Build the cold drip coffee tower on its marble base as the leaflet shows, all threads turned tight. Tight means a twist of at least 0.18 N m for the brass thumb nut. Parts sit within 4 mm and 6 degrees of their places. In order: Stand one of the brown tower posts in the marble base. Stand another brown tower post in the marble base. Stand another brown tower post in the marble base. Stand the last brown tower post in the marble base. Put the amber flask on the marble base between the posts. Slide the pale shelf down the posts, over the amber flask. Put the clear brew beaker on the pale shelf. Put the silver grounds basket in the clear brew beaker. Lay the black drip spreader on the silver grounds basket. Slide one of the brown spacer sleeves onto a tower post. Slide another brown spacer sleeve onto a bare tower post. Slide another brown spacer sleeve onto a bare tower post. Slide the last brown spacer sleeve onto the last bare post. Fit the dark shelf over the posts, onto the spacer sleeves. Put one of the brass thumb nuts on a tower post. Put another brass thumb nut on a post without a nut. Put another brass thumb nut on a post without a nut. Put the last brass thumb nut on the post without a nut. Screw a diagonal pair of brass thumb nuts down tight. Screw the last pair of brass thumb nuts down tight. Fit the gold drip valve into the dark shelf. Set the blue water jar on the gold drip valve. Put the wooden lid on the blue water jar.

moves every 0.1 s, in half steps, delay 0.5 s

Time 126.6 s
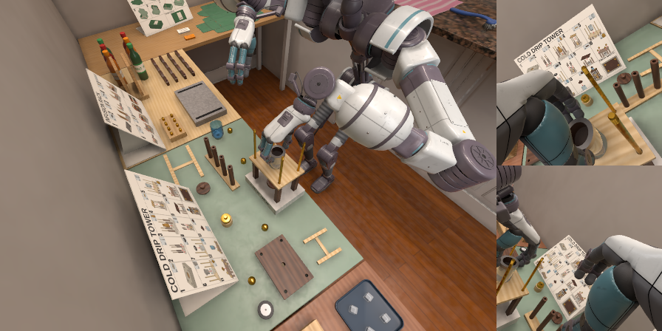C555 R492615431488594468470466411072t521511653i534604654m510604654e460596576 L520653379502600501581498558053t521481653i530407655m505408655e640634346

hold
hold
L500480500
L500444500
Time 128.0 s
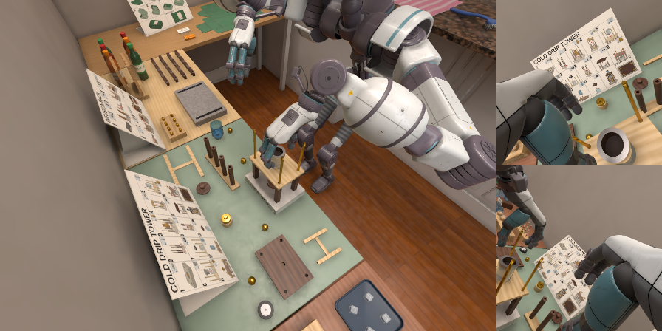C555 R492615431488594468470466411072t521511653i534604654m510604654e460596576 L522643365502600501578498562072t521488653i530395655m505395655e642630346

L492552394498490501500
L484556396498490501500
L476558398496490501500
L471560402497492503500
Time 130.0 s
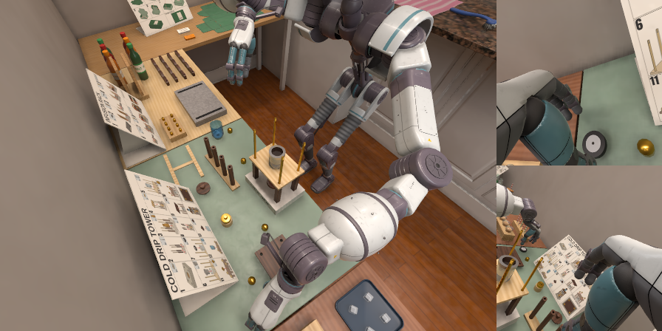C555 R492616430488594468470466411072t521511653i534604654m510604654e460595576 L507694269501600501556498583072t521488653i530395655m505395655e620645349

L497502499
hold
hold
hold
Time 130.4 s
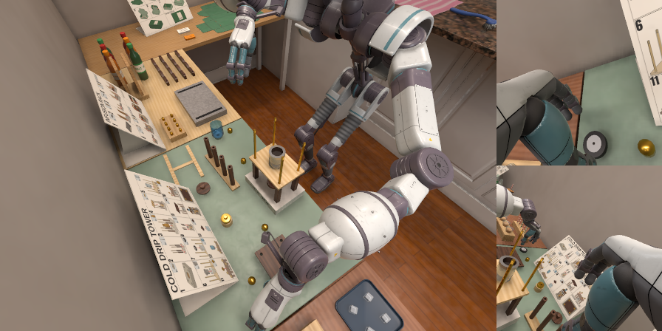C555 R492615431488594468470466411072t521511653i534604654m510604654e460595576 L507693269500600500556500583072t521488653i530395655m505395655e621645349

L501536502
L501568502
L501584502
L497568499
L500542500
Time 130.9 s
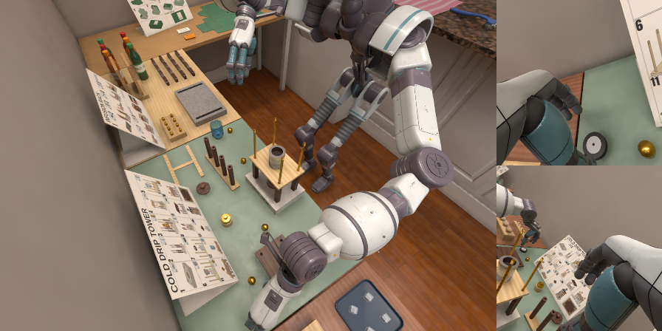C555 R492615431488594468470466411072t521511653i534604654m510604654e460595576 L507694269500600500556500583072t521488653i530395655m505395655e620644349

hold
hold
Lt500499500i500502500m500502500
Lt500495500i500505500m500505500
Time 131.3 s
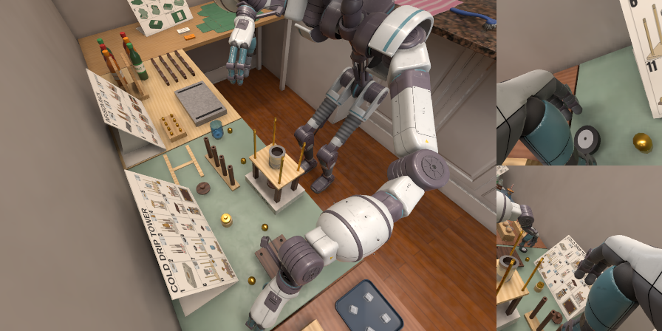C555 R492615431488594468470466411072t521511653i534604654m510604654e460596576 L507704269501600500556499583072t521488653i530395655m505395655e620648350

Lm500505500
Li500505500m500505500
Lt500496500i500505500m500506500
Li500505500m500506500
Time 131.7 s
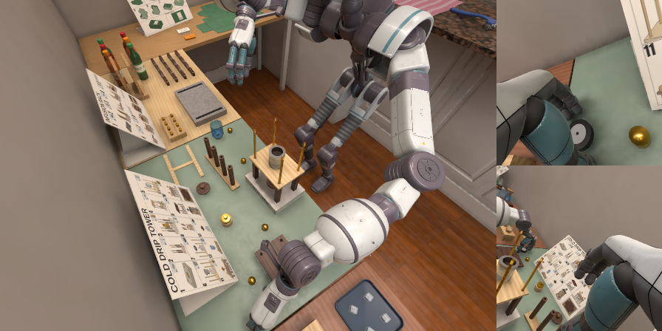C555 R492615431488594468470466411072t521511653i534604654m510604654e460595576 L507709269500600500556500583072t521488653i530395655m505395655e620651351

Lt500496500i500505500m500506500
Lt500496500i500505500m500506500
Lt500496500i500505500m500506500
Lt500496500i500505500m500506500
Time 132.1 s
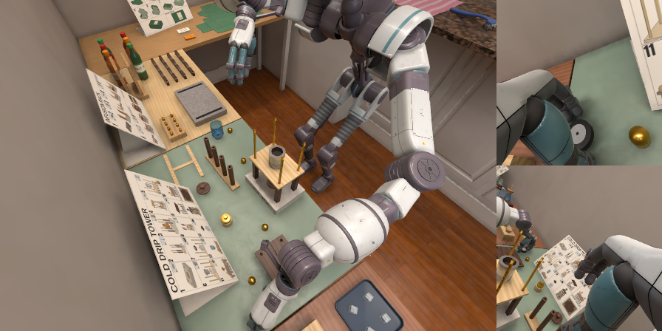C555 R492615431488594468470466411072t521511653i534604654m510604654e460595576 L507709269500600500556500583063t521484653i530400655m505400655e620651351

Lt500496500i500505500m500506500
Lt500495500i500505500m500506500
Lt500500499i500506500m500500499
Lt500498500i500501500m500502499
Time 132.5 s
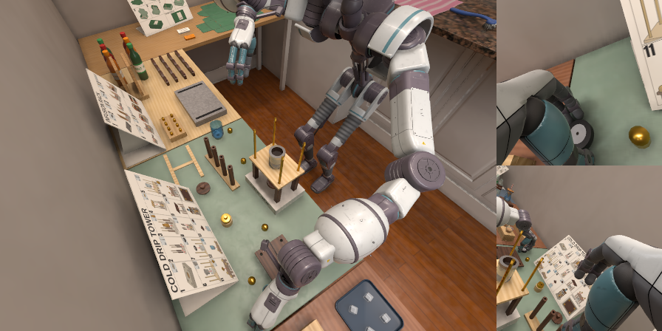C555 R492615431488594468470466411072t521511653i534604654m510604654e460595576 L507709269500600500556500583052t521480653i530407655m505408655e620651351

Lt500490499i500504499m501504499
Lt501481497i500508497m501507498
Lt502477496i500512497m501508498
hold
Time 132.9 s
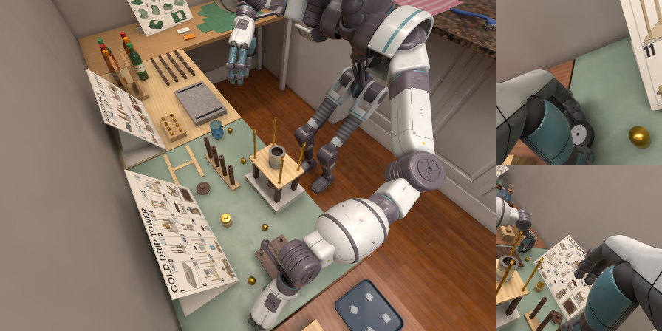C555 R492615431488594468470466411072t521511653i534604654m510604654e460595576 L507709269500600500556500583044t521477654i530412655m505414655e620651351

Lt501478495i499513497m500509497
Lt500485497i499509498m500507498
hold
hold
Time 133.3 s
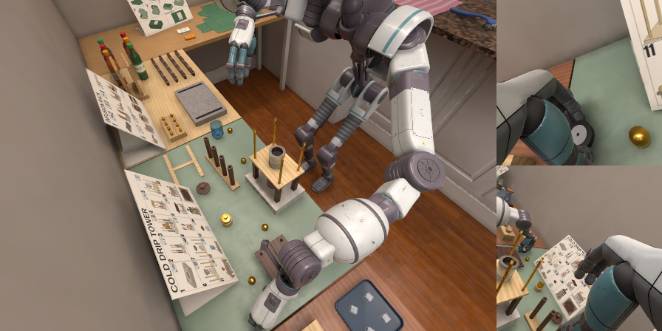C555 R492615431488594468470466411072t521511653i534604654m510604654e460595576 L507709269500600500556500583042t522476654i530414655m506414655e620651351

hold
hold
L501498502
hold
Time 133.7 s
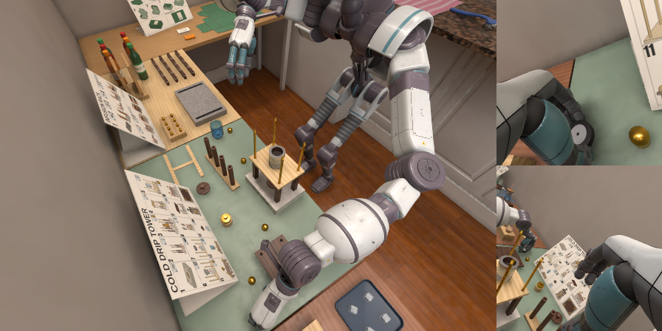C555 R492615431488594468470466411072t521511653i534604654m510604654e460595576 L507709269500600500556500583041t522475653i530414654m506414655e620651351

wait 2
L502466512e515482493
L503432530500502500500
L504410560500504500500t501483497i500510498
L508422584500508500500t501481497i500511498m500508498
L505426597502508499500t501479496i500512497m500509497
L507428596502508499500i499513497
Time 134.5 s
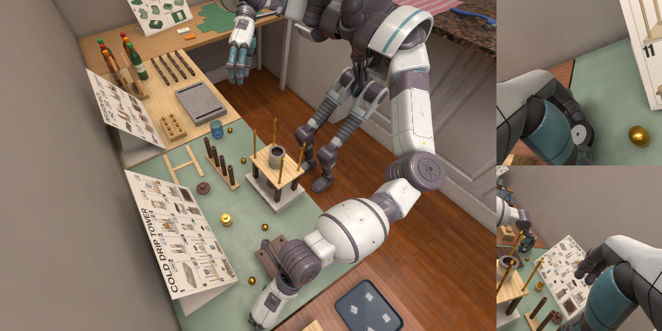C555 R492615431488594468470466411072t521511653i534604654m510604654e460595576 L507709269500600500556500583041t522476653i530414654m506414655e620651351

L505426597502508499500t501479495e537474492
L507428596502508499500e531472492
L504426599504508499500e521474493
L504428599503508497500e513478496
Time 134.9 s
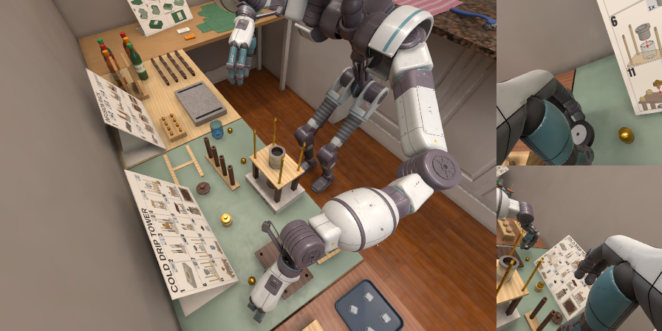C555 R492615431488594468470466411072t521511653i534604654m510604654e460595576 L508694280500600499558501581041t522475653i530414655m506414655e628646349

L500428599501510497500e505478496
L495430598502510499500e499480496
L490432600504512499500e491484497
L486436603503514497500e476482497
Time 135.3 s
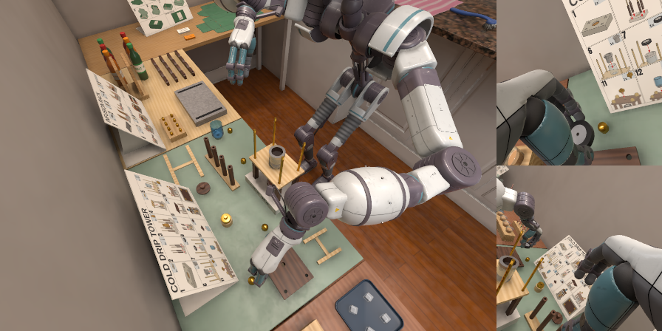C555 R492615430488594468470466411072t521511653i534604654m510604654e460595576 L509680299499600499563501578040t522475653i530414655m505414655e637642347

L482434602501514497500e468480498
L480438603501514497500e466482498
L484438602502514499500
L494438600502514499500
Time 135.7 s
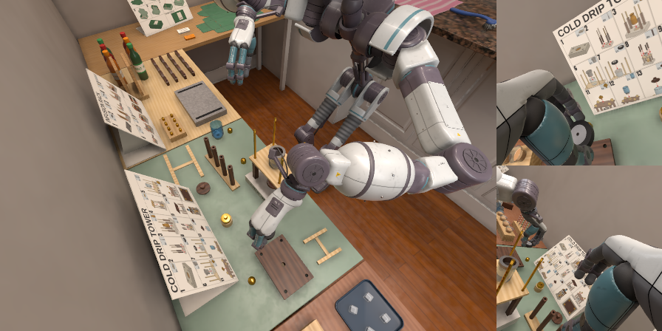C555 R492616431488594468470466411072t521511653i534604654m510604654e460595576 L508666318499600499567501574040t522475653i530414655m505414655e639637347

L509438596502512499500
L523436593502510499500
L538438589502508499500e497472497
L550436585e505468496
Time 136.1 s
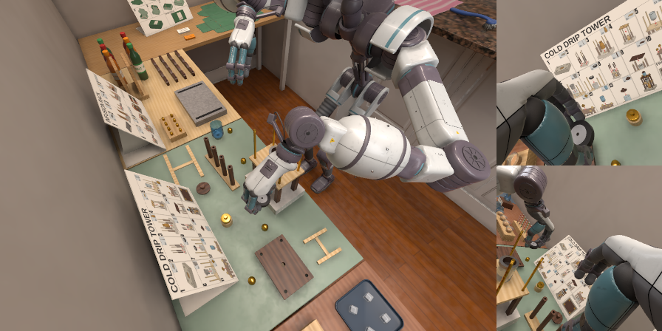C555 R492616431488594468470466411072t521511653i534604654m510604654e460596576 L505653339500600499574501568040t522475653i530414655m505414655e634634346

L559438582501504497500e508466498
L558444578
L543482558t500479496i500513497
L525522532501502497500
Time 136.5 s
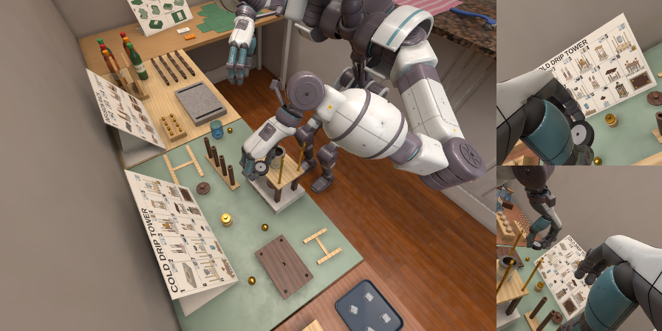C555 R492616431488594468470466411072t521511653i534604654m510604654e460595576 L506641358500600500579501561040t522475653i530414655m505414655e630631346

L510556512
L503570501t499485497i500509498m501507498
L500574500502500499500
L500568500
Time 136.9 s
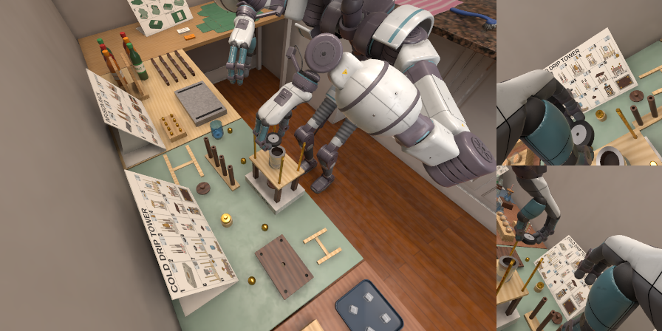C555 R492615431488594468470466411072t521511653i534604654m510604654e460595576 L516628374499600499581501559040t522475653i530414655m505414655e632625345

L501544502
hold
L500502500t501483497
hold
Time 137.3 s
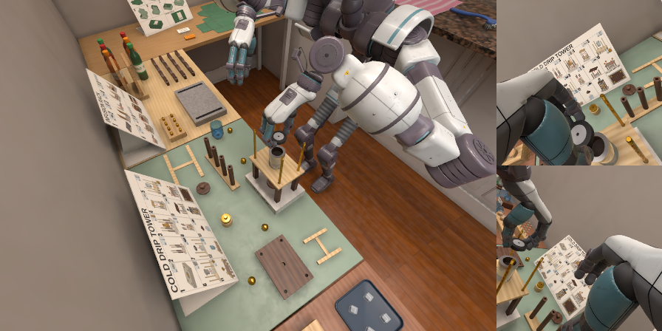C555 R492616431488594468470466411072t521511653i534604654m510604654e460595576 L520636379500600500581500558041t521475653i530414655m505414655e635628345

hold
L500508500499500498500
L499516498497500499500e502498499
L497520499
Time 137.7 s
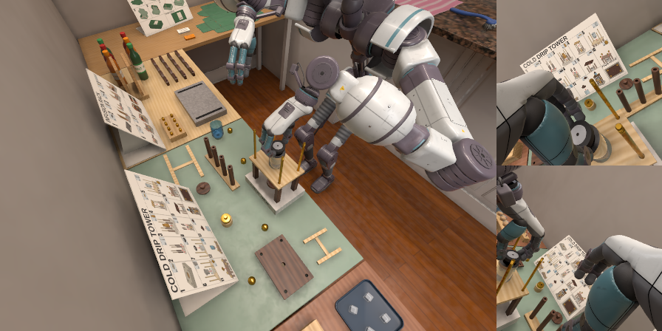C555 R492615431488594468470466411072t521511653i534604654m510604654e460595576 L520646379500600500581500558041t521476653i530414655m506414655e638633346

L499516498
L500510500
hold
R500500500
hold
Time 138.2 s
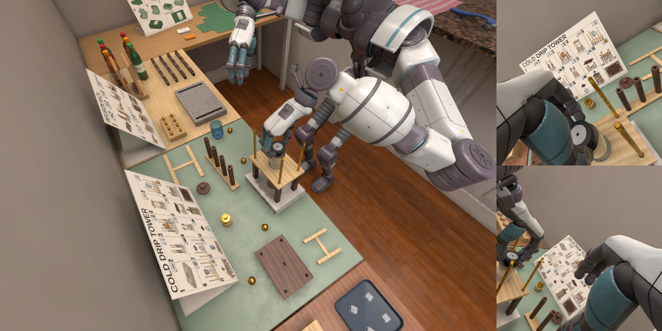C555 R492615431488594468470466411072t521511653i534604654m510604654e460595576 L520647379501600500581499558041t521476653i530414655m506414655e638633346

hold
Lt501492499i500505499m500504499
Lt500499500i500501500m500501500
Lt500501500i500499500m500499500
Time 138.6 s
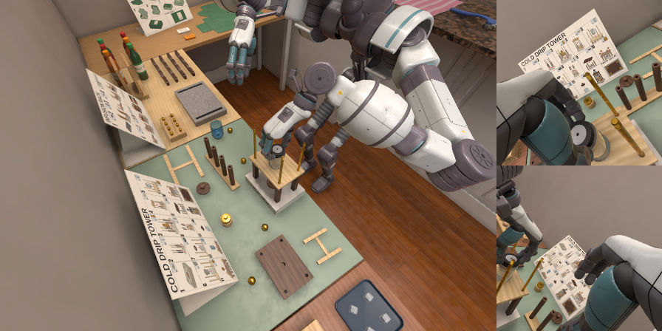C555 R492615431488594468470466411072t521511653i534604654m510604654e460595576 L520650379501600499581500558041t521476653i530414655m506414655e639633346

hold
Lt500500499i500499500m500499500
Lt500501500i500499500m500499500
Lt500504500i500494500m500494500
Lt500508500i500490500m500489499
Lt500509500i500488500m500488499
Li499490500m500490500
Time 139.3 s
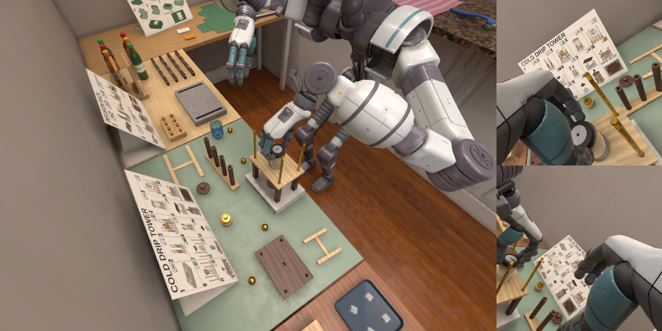C555 R492615431488594468470466411072t521511653i534604654m510604654e460595576 L520650379501600499581500558044t521478653i530413655m505413655e639633346

Lt500502500
hold
hold
hold
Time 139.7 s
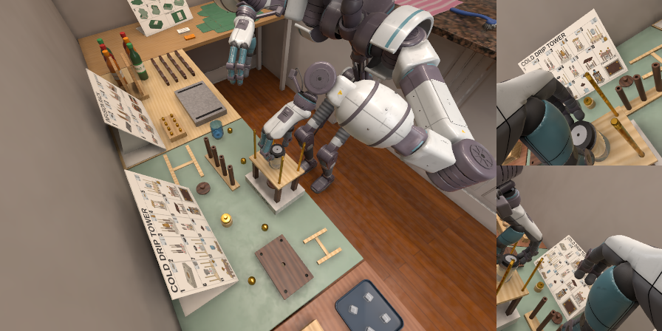C555 R492615431488594468470466411072t521511653i534604654m510604654e460595576 L520650379501600499581500558054t521481653i530407655m505407655e639633346

R495518483504498499500t500504500i500496500m500497500 L500482500
R485550452510494497500t500508500i500493500m500493500 L500448500
R477578426513490496500t500511500i500490500m500490500 L502422487498504501500
R471590415516488497500t500511500i500489500m500489500e484522417 L506416465497512505500
R473590414516486497500t500510500i500495500m500490500 L511420442499518509500
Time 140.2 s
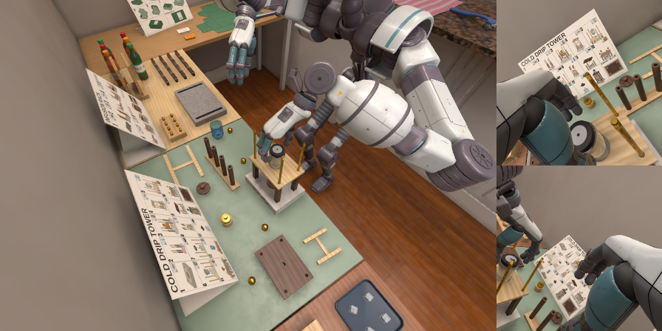C555 R492615431488594468470466411072t521511653i534604654m510604654e460595576 L520650379501600499581500558069t521487653i530398655m505397655e639633346

R477586415516486497500t500502500i500495500m500495500 L516420430498522513500
R478586417516488497500t500502500m500497500 L518422425497524516500
R474586418516488497500i500499500e497526411 L518422419497526516500
R472588419516488497500t500508498i499497499m499496499e501524410 L522424416497528516500e566482504
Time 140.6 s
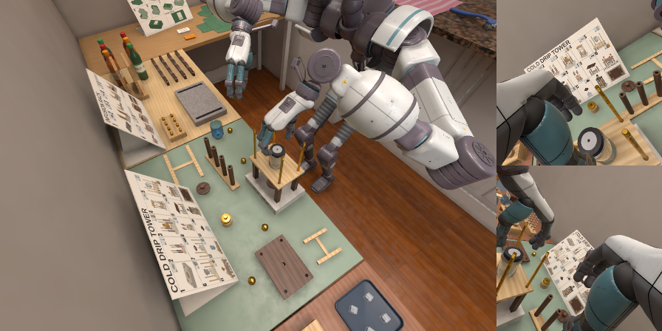C555 R489626421492596474474473408056t521520653i534595654m510596654e458598568 L520639377500600498582501557069t521487653i529398655m505397655e637630346

R472588417514488498500t500502500i500499500m500499500e505528408 L526432416497528518500
R474586416514488498500t500504500i500498500m500498500e508532407 L536448422495526518500
R476588417514488498500t501508499i500495500m500496499e514534403 L543472432497522516500
R481568433512492498500t500499500i500501500m500501500e515528420 L557492440498520513500
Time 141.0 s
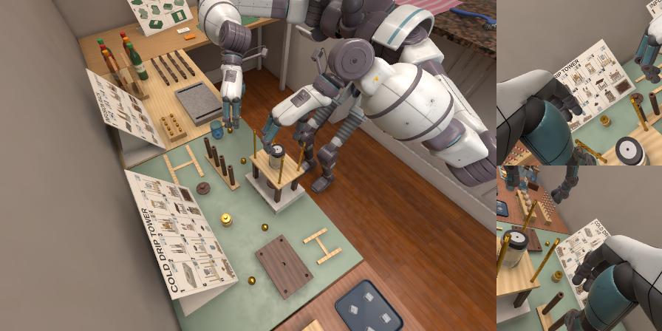C555 R485643404496599485482485403043t522525653i534589654m509589654e456603550 L523623364491600497590509543069t521487653i529398655m505397655e646626345

R489538466506496500500i500502500 L570512449497518511500
Rt499494501 L587520458497518511500
L602522472497518511500
L611518480497518511500
